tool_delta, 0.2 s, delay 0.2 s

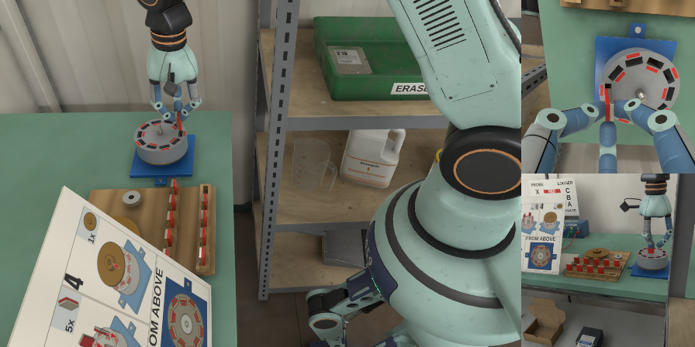R -150 474 623, -2 100 -1, -93 -2 37, 10, tips 0 -10 146, 9 7 148, -16 9 146. Base. Camera 584, 3 72 69, 100 -4 0

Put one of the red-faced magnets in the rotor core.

R499499508497503504490t500507496i493491495m500501501 B500500500
